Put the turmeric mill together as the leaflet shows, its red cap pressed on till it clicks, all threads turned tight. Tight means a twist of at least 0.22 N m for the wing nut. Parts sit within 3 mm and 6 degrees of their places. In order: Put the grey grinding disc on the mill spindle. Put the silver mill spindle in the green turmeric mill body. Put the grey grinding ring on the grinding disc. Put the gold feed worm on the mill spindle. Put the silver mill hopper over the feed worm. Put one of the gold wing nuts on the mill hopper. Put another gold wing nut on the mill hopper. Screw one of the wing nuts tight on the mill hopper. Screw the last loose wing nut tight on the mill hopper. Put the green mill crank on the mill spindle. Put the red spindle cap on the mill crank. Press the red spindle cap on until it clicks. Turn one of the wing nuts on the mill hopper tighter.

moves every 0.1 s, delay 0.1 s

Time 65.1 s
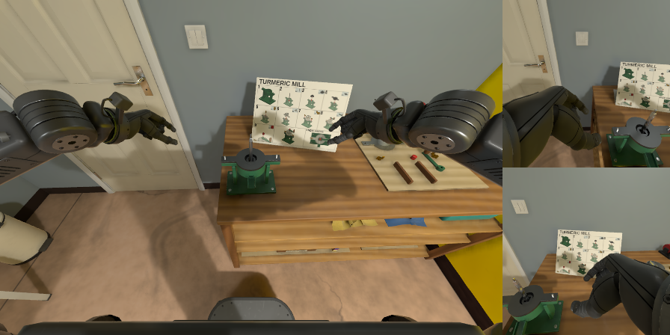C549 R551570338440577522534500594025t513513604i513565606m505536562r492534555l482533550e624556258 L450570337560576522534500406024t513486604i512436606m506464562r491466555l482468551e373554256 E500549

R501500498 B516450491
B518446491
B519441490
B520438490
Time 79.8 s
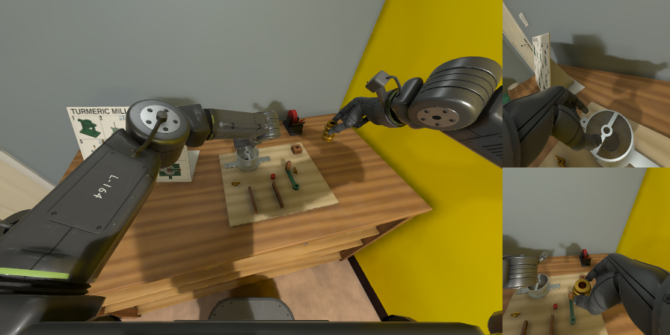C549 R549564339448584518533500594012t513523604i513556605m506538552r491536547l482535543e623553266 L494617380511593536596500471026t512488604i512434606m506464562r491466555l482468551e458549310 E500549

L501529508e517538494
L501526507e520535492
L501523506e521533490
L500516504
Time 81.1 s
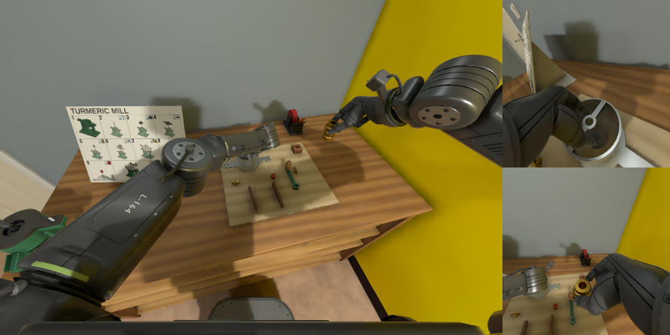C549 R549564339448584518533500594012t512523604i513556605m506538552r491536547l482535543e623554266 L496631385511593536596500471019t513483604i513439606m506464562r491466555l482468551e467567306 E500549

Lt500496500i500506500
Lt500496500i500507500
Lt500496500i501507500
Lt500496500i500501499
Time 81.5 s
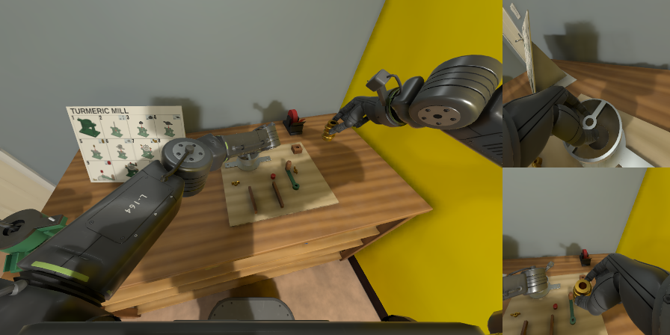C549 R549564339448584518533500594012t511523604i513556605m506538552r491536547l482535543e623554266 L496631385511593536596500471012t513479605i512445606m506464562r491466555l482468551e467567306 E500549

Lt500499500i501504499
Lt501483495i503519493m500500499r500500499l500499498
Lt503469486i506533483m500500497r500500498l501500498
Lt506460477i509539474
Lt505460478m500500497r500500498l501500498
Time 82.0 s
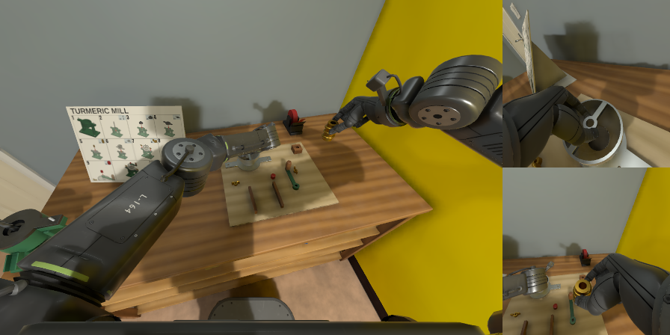C549 R549564338448584518533500594012t511523604i513556605m506538552r491536547l482535543e623554266 L496631385511593536596500471008t513477604i513448605m506464561r491466554l482467549e467567306 E500549

Rt507538480 Li509539474m500500497r500500498
Lr500500498l501500498
Lm500500497r500500498l500500498
hold
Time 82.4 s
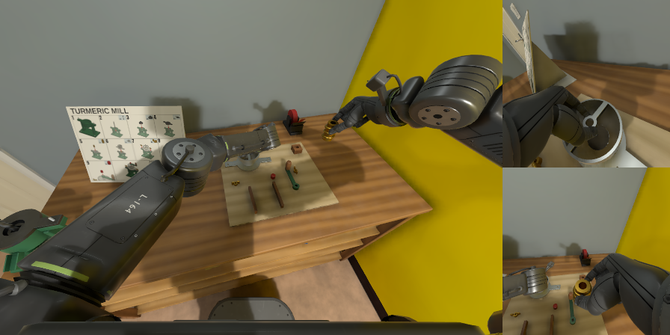C549 R549564338448584518533500594012t512523604i513556605m506538552r491536547l482535543e623554266 L496631385511593536596500471007t512475604i513448605m506464557r491466552l483467547e467567306 E500549

Lm500500497r500500498l500500498
hold
hold
Lm500499499r500499498l500499498
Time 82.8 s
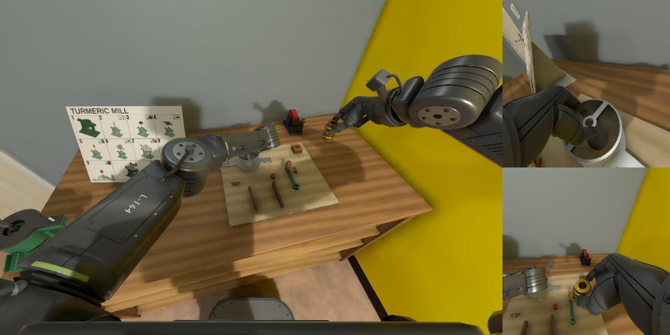C549 R549564338448584518533500594012t512523604i513556605m506538552r491536547l482535543e623554266 L496631385511593536596500471007t512475604i513447605m506464554r492466550l482467545e467567306 E500549

hold
L497498496
hold
Lm500499499r500499499l500499500
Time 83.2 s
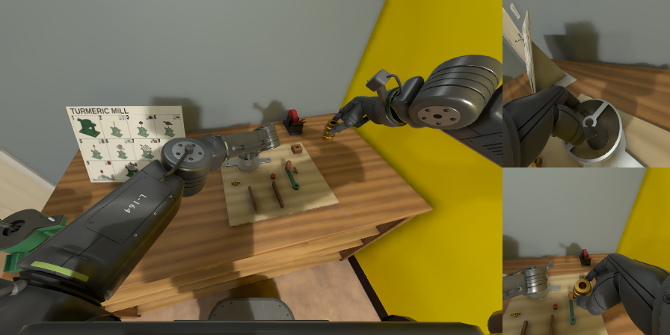C549 R549564338448584518533500594012t512523604i513556605m506538552r491536547l482535543e623554266 L495631385511593536596500471007t512475604i513447605m506463553r492465548l482466543e466567306 E500549

hold
L498499497
hold
L498498497
L498489497t508462479
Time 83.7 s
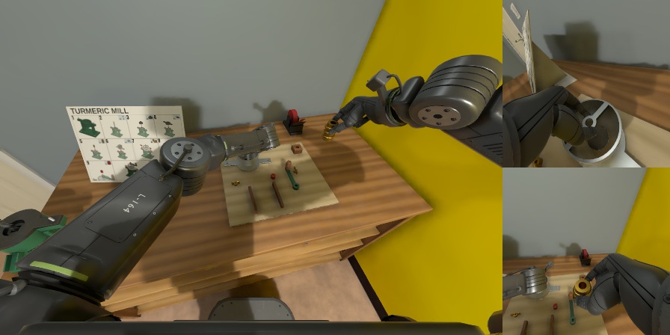C549 R549564338448584518533500594012t512523604i513556605m506538552r491536547l482535543e623553266 L495631385511593536596500471008t511475604i513447605m506462552r492464547l482465543e466567307 E500549

R500499499 L497478496500501500500
L493469493500503500500e480476507
R498499498 L487464487500506500500e466467509
R487501500500496500500 L479460479500511500500
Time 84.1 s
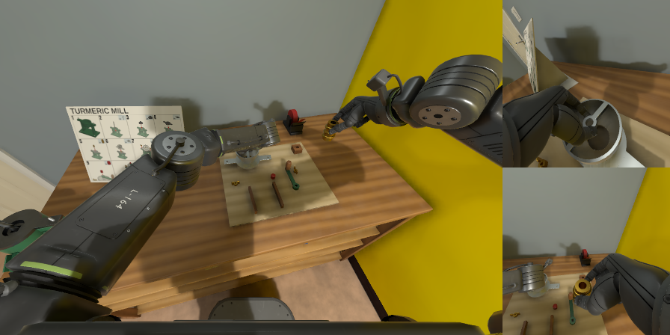C549 R549564339448584518533501594012t512523604i513556605m506538552r491536547l482535543e623553266 L495625385511593536595500470008t512475604i513447605m506462552r492464547l482465543e462563308 E500549

R472502503500492500500 L472457472500515500500e447442503
R456504506500488500500 L468455467500517500500e444438495
R445505508501485500500e474502542 L465454465499517500500e448435486
R439506509501483500500e469500545 L466453464498518500500e447446480
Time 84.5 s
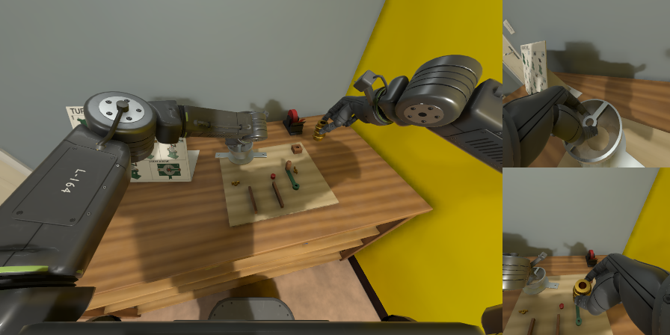C549 R542565340447584513525501597012t512523604i513556605m506538552r491536547l482535543e620555272 L487611377517592535589501455008t513475604i513447605m506462552r492464547l482465543e443543309 E500549

R437506510501482500500e465501545 L466453464498518500500e446454474
R436507510501482500500e461504544 L467453465499518500500e445464470
R436507510501482500500 L467453466499518500500e444472466
R436507509501482500500 L467453466499519500500e445478461
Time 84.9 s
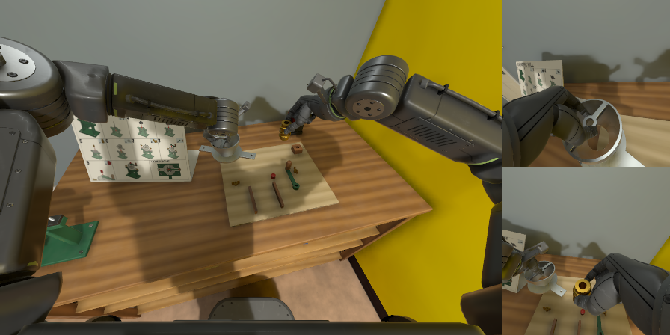C549 R520567343445584502504500600012t512523604i513556605m506538552r491536547l482535543e609555287 L476594364524593530577501436008t513475604i513447605m506462552r492464547l482465543e423525300 E500549

R436506510501482500500 L468453466499519500500e445485457
R436507509501482500500 L468453465500519500500e446495455
R438506510501482501500e447511529 L468452466500518500500
R445506508501484501500t507538479 L468453466500518500500
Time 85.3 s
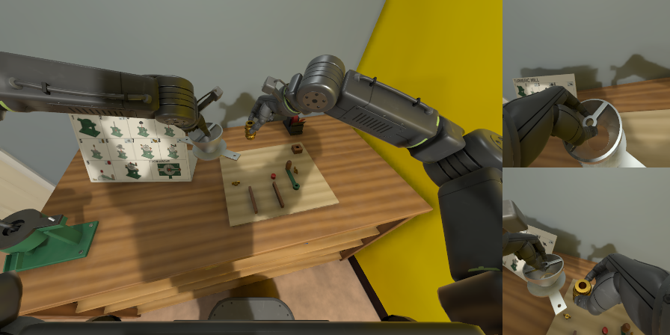C549 R497570347447584490481500598012t512523604i513556605m506538552r491536547l482535543e592556300 L465578352530593523561500420008t513475604i513447605m506462552r492464547l482465543e402518284 E500549

R454505507501487501500 L469453467499518500500
R471502504501492501500 L473458470499517500500
R486501501 L478464474500514500500
L486477483500509500500
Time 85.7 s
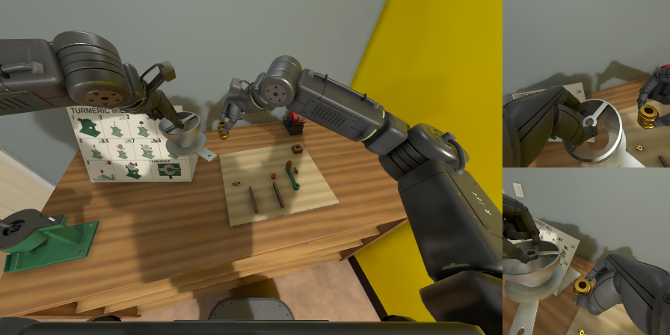C549 R480572350449584481464500593011t513523604i513556605m506538552r491536547l482535543e578559307 L454562341534593516542500409008t513475604i513447605m506462552r492464547l482465543e387521267 E500549

L494488491500505500500
R502499499
hold
hold
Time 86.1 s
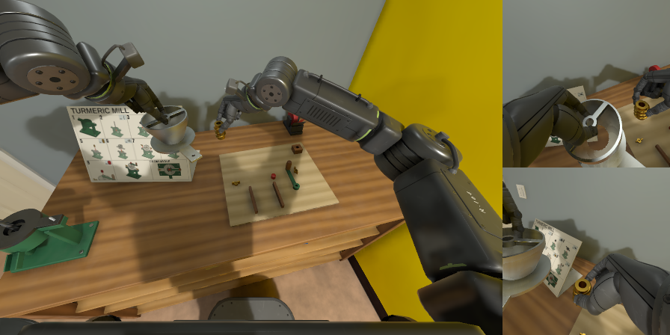C549 R479572350449584481464499593011t514523604i513556605m506538552r491536547l482535543e577559307 L450556337535593513534500406008t513475604i513447605m506462552r492464547l482465543e383524261 E500549

hold
hold
L502499499
R502499498 L503499499
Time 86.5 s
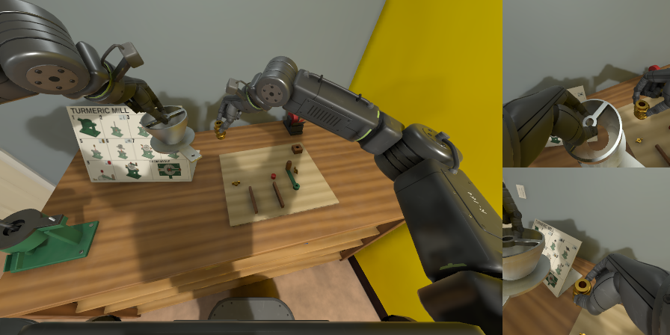C549 R479572350449584481464499593011t514523604i513556605m506538552r491536547l482535543e577559307 L450556337535593513534500406008t513475604i513447605m506462552r492464547l482465543e383524261 E500549

L503499499
L502499499
hold
hold
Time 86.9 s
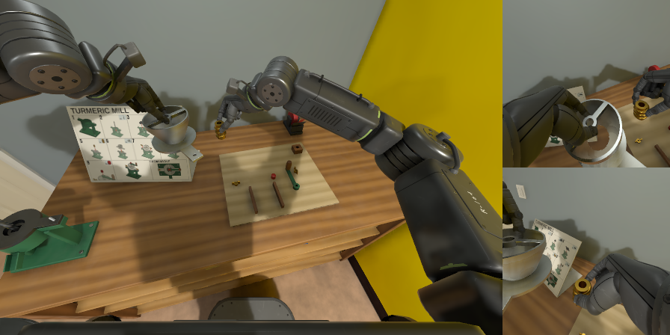C549 R479572350449584481464499593011t514523604i513556605m506538552r491536547l482535543e577559307 L451556337535593513534500406008t513475604i513447605m506462552r492464547l482465543e383524261 E500549

Rt505537480i509460476 B500501501
B500507510
B499518526
B497529543
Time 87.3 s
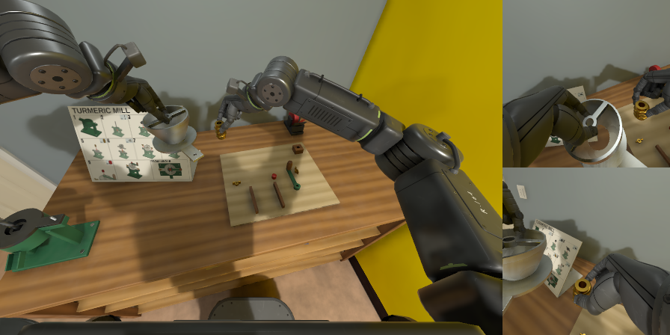C549 R479572350448584481464499593011t514523604i512556605m506538552r491536547l482535543e576559307 L451556337535593513534500406008t513475604i513447605m506462552r492464547l482465543e382524261 E500549

B496539555
B495544563
L498499497500500500500 B495544564
B496540559
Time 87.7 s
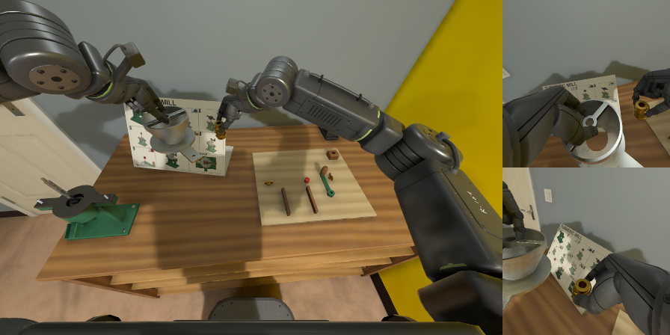C549 R479572350449584481464499593011t514523604i512556605m506538552r491536547l482535543e577559307 L451556337535593513534500406008t513475604i513447605m506462552r492464547l482465543e383524261 E500549

R504499497500500500500 B497533548
B498522532
B499510515
B501507511
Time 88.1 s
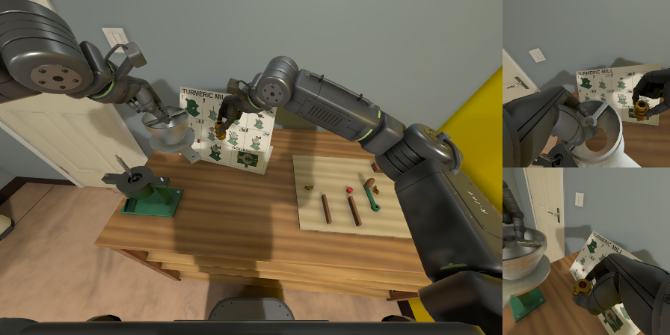C549 R480572350450584481464499593011t514523604i512556605m506538552r491536547l482535543e579559307 L451557337536593513534500406008t513475604i513447605m506462552r492464547l482465543e385523262 E500549

Rt504537480 B504515523
B507527540
B509537555
B510543563
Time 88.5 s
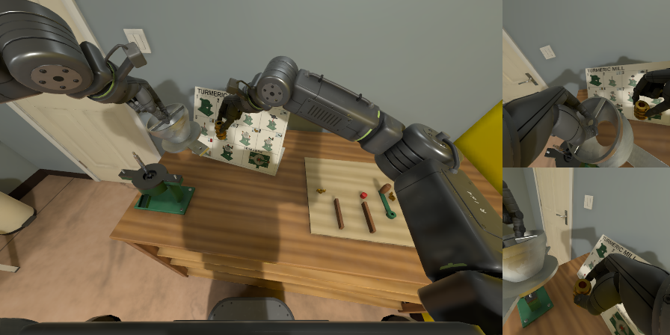C549 R478572350448583481464499593011t513523603i512556605m506538552r491536547l482535543e574559307 L450556337534593513534500406008t513475604i513447605m506462552r492464547l482465543e380523262 E500549

B509544564
B508540558
B507532548
B505521533
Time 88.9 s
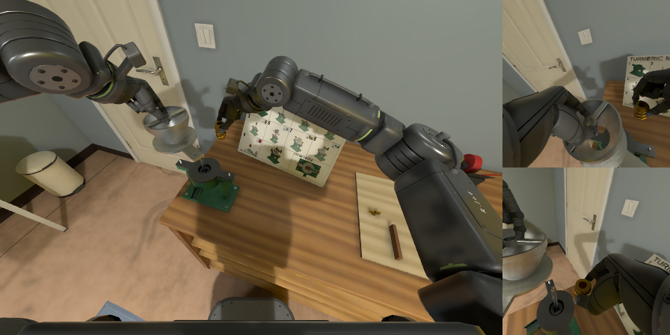C549 R479573349449584481464500593011t513523603i512556605m506538552r491536547l482535543e578559306 L451557337536593513534500406008t513475604i513447605m506462552r492464547l482465543e384523261 E500549

R505499499 B502509515
hold
hold
hold
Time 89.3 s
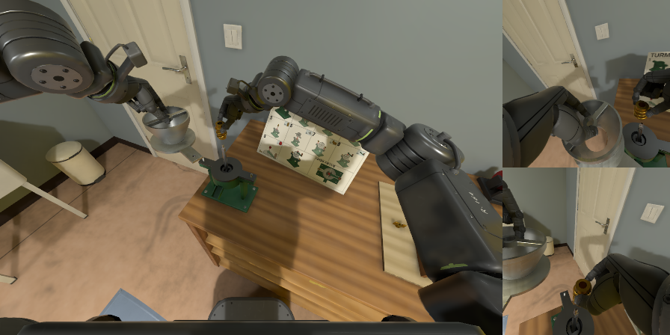C549 R480572350449584481464499593011t513523603i512556605m506538552r491536547l482535543e578559307 L451556337535593513534500406008t513475604i513447605m506462552r492464547l482465543e384523262 E500549

hold
hold
hold
hold
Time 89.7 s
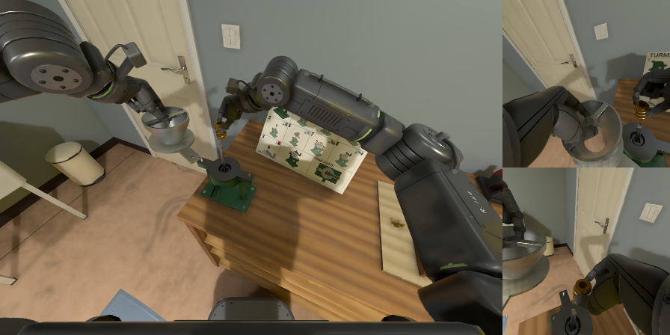C549 R479572350449584481464499593011t513523603i512556605m506538552r491536547l482535543e577559307 L451556337535593513534500406008t513475604i513447605m506462552r492464547l482465543e383523262 E500549

R500503495
R498507492500499500500
R497509491
R498509491500499499500
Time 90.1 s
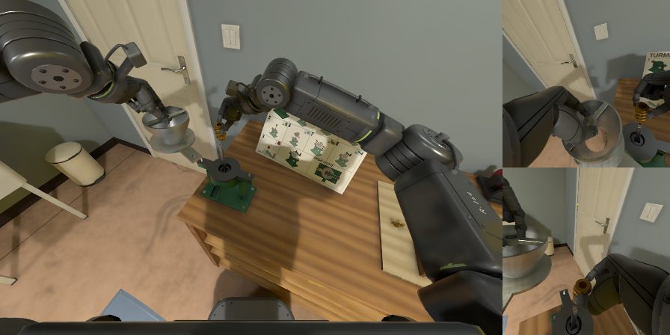C549 R479574349449584481463499593011t513523603i512556605m506538552r491536547l482535543e577559307 L451556337535593513534500406008t513475604i513447605m506462552r492464547l482465543e383523262 E500549

hold
hold
R500500498
hold
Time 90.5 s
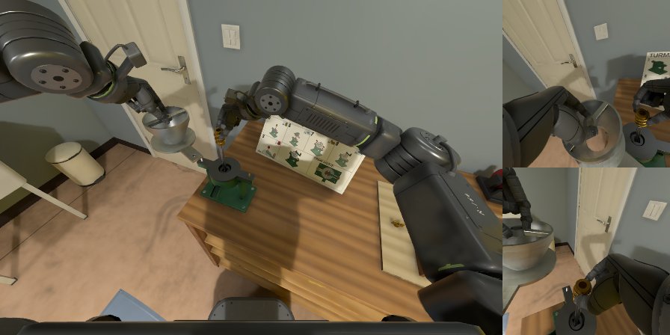C549 R478576347450584480462500593011t513523603i512556605m506538552r491536547l482535543e577561307 L451556337535593513534500406008t513475604i513447605m506462552r492464547l482465543e383523262 E500549

hold
hold
hold
R499500498
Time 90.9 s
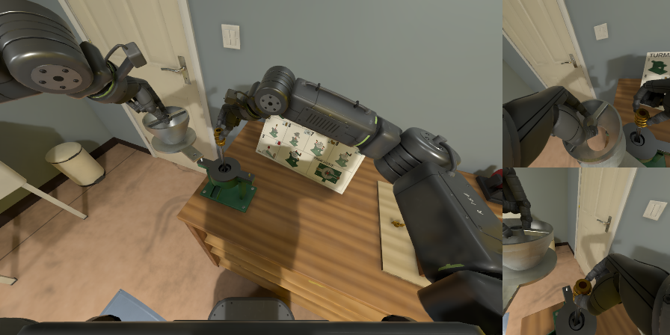C549 R478576347450584480462500593011t513523603i512556605m506538552r491536547l482535543e577561307 L451556337535593513534500406008t513475604i513447605m506462552r492464547l482465543e383523262 E500549

hold
hold
R500499499
hold
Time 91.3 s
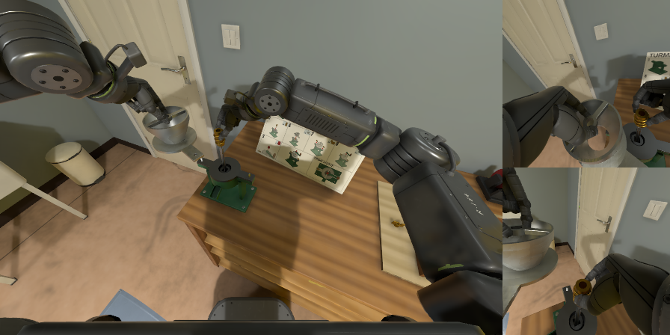C549 R478576347450584480462500593011t513523603i512556605m506538552r491536547l482535543e577561307 L451556337535593513534500406008t513475604i513447605m506462552r492464547l482465543e383523262 E500549

hold
hold
R500501498501500500500
R500502498502500500500
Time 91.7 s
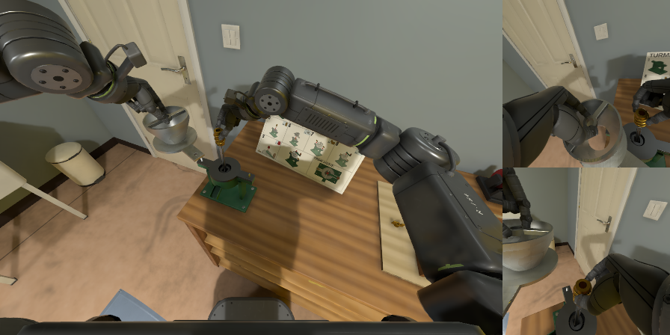C549 R478576347450584480462500593011t513523603i512556605m506538552r491536547l482535543e577561307 L451556337535593513534500406008t513475604i513447605m506462552r492464547l482465543e383523262 E500549

R500504498
R500505498
R500506498
R500506498
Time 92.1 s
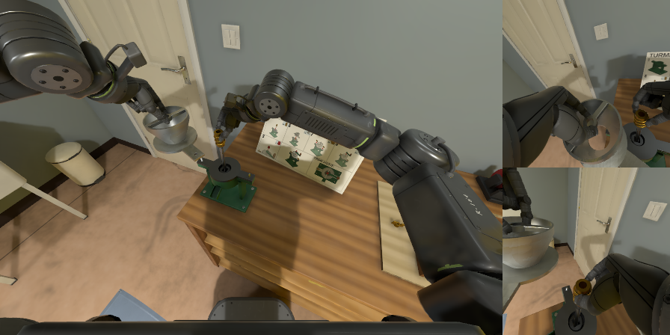C549 R478578347450585481462498593011t513523603i512556605m506538552r491536547l482535543e577562307 L451556337535593513534500406008t513475604i513447605m506462552r492464547l482465543e383523262 E500549

R501506498
R501506498
R500506499
R500506499
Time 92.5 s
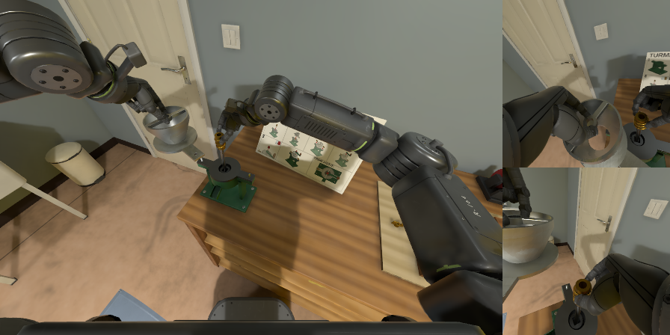C549 R478580347450585481462498593011t513523603i512556605m506538552r491536547l482535543e578563306 L451556337535593513534500406008t513475604i513447605m506462552r492464547l482465543e383523262 E500549

R500506499
R501506499
hold
R500502499
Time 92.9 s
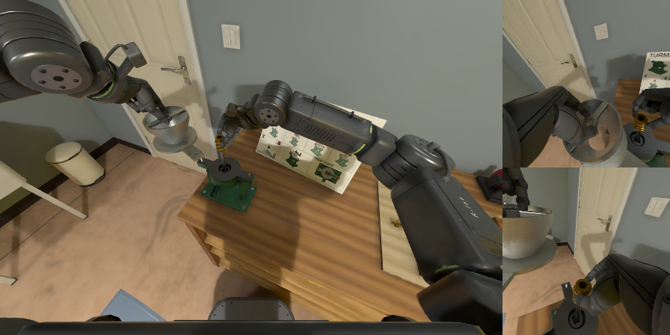C549 R478583347450585481462498593011t513523603i512556605m506538552r491536547l482535543e578565306 L451556337535593513534500406008t513475604i513447605m506462552r492464547l482465543e383523262 E500549

R499501498
R498501497
R499501497
R501500497
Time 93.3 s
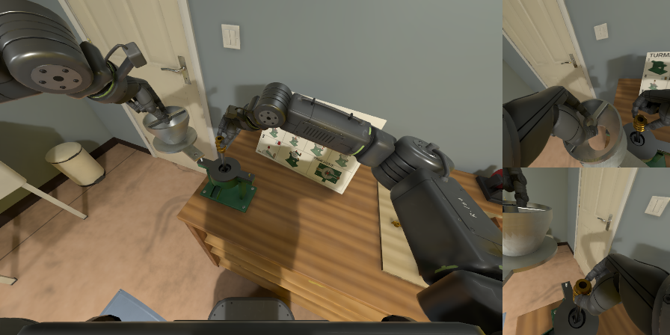C549 R478583347450585481462498593011t513523603i512556605m506538552r491536547l482535543e578565306 L451556337535593513534500406008t513475604i513447605m506462552r492464547l482465543e383523262 E500549

R502500498
R502500499
R501501500
R499501500t504537481
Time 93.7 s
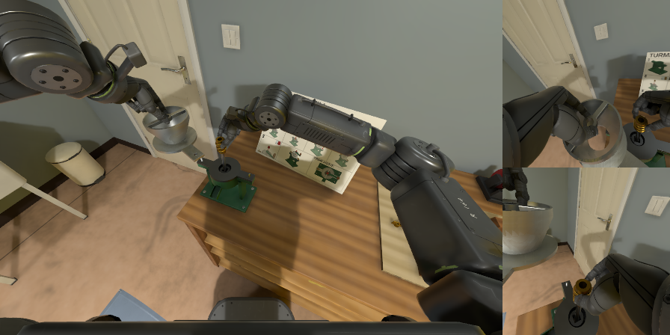C549 R478584347450585481462498593011t513523603i512556605m506538552r491536547l482535543e578565306 L451556337535593513534500406008t513475604i513447605m506462552r492464547l482465543e383523262 E500549

hold
R498501498
R500502497
R501503497
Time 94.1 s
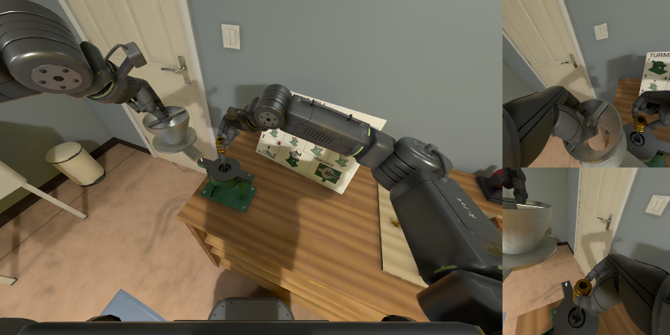C549 R478584347450585481462498593011t511523603i512556605m506538552r491536547l482535543e578566306 L451556337535593513534500406008t513475604i513447605m506462552r492464547l482465543e383523262 E500549

R501502498
hold
hold
hold
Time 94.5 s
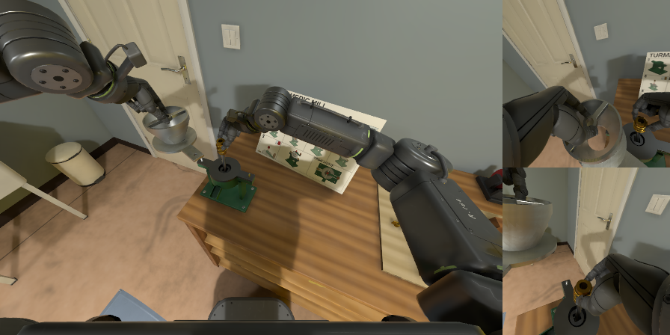C549 R478585347450585481462498593011t510523603i512556605m506538552r491536547l482535543e578566306 L451556337535593513534500406008t513475604i513447605m506462552r492464547l482465543e383523262 E500549

R500514499500500499500
R500529499t508537481
R500541499499499498500
R500543499e498518496
